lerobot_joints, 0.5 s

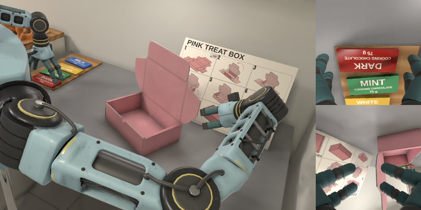R joints 68 56 -57 81 114 -74 -146, 572 -218 170, 19 71 -68, -96 27 0, 37, tips 19 -26 111, 19 26 111, -19 27 111, -19 -26 110. L joints 71 112 -86 123 88 -75 -51, 295 471 41, 0 0 -100, -46 89 0, 112, tips 19 75 126, 19 -75 126, -19 -75 126, -19 75 126. Torso joints 587. Base. Camera -2 -638 633, 54 65 -54, 81 -58 11
{"right_j1.pos": 68.2, "right_j2.pos": 55.8, "right_j3.pos": -57.2, "right_j4.pos": 80.7, "right_j5.pos": 113.8, "right_j6.pos": -74.2, "right_j7.pos": -146.0, "right_grip.pos": 33, "right_thumb_x.pos": 18.6, "right_thumb_y.pos": -26.3, "right_thumb_z.pos": 110.6, "right_index_x.pos": 18.6, "right_index_y.pos": 26.4, "right_index_z.pos": 110.7, "right_middle_x.pos": -18.6, "right_middle_y.pos": 26.9, "right_middle_z.pos": 111.2, "right_ring_x.pos": -18.6, "right_ring_y.pos": -26.0, "right_ring_z.pos": 110.3, "left_j1.pos": 71.3, "left_j2.pos": 111.6, "left_j3.pos": -86.0, "left_j4.pos": 122.8, "left_j5.pos": 88.2, "left_j6.pos": -74.9, "left_j7.pos": -51.0, "left_grip.pos": 100, "left_thumb_x.pos": 18.5, "left_thumb_y.pos": 74.7, "left_thumb_z.pos": 125.6, "left_index_x.pos": 18.6, "left_index_y.pos": -75.0, "left_index_z.pos": 125.7, "left_middle_x.pos": -18.6, "left_middle_y.pos": -74.9, "left_middle_z.pos": 126.2, "left_ring_x.pos": -18.6, "left_ring_y.pos": 75.0, "left_ring_z.pos": 126.2, "t1.pos": 587.2, "forward.pos": 0.0, "left.pos": 0.0, "turn_left.pos": 0.0}

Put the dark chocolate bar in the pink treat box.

{"right_j1.pos": 68.2, "right_j2.pos": 55.7, "right_j3.pos": -57.2, "right_j4.pos": 80.6, "right_j5.pos": 113.8, "right_j6.pos": -74.2, "right_j7.pos": -146.0, "right_grip.pos": 32, "right_thumb_x.pos": 18.6, "right_thumb_y.pos": -26.2, "right_thumb_z.pos": 110.5, "right_index_x.pos": 18.6, "right_index_y.pos": 26.6, "right_index_z.pos": 111.0, "right_middle_x.pos": -18.6, "right_middle_y.pos": 26.8, "right_middle_z.pos": 111.1, "right_ring_x.pos": -18.6, "right_ring_y.pos": -26.6, "right_ring_z.pos": 110.4, "left_j1.pos": 69.2, "left_j2.pos": 109.8, "left_j3.pos": -88.7, "left_j4.pos": 121.5, "left_j5.pos": 86.1, "left_j6.pos": -70.7, "left_j7.pos": -50.2, "left_grip.pos": 100, "left_thumb_x.pos": 18.5, "left_thumb_y.pos": 74.7, "left_thumb_z.pos": 125.6, "left_index_x.pos": 18.6, "left_index_y.pos": -75.1, "left_index_z.pos": 126.2, "left_middle_x.pos": -18.6, "left_middle_y.pos": -75.2, "left_middle_z.pos": 126.0, "left_ring_x.pos": -18.6, "left_ring_y.pos": 75.3, "left_ring_z.pos": 126.0, "t1.pos": 587.1, "forward.pos": 0.0, "left.pos": 0.1, "turn_left.pos": 0.0}
